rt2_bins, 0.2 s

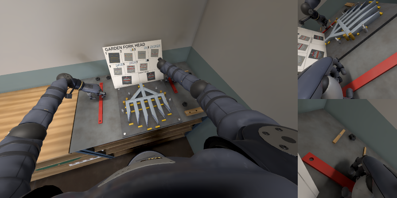R 649 -348 861, 0 0 -100, 0 -100 0, 20, tips 17 22 106, 17 71 108, 6 43 74, -10 40 66, -22 39 59. L 600 227 887, 0 0 -100, 1 100 0, 21, tips 16 -22 107, 17 -72 107, 6 -44 74, -10 -40 66, -22 -39 60. Base. Head -14 56. Camera 119 -18 1477, 54 -14 -83, -25 -97 0

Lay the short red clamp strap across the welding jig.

0 128 128 118 128 128 130 199 128 128 128 128 128 128 128 128 128 128 128 128 128 128 128 128 128 128 128 128 128 197 128 128 128 128 128 128 128 128 128 128 128 128 128 128 128 128 128 128 128 128
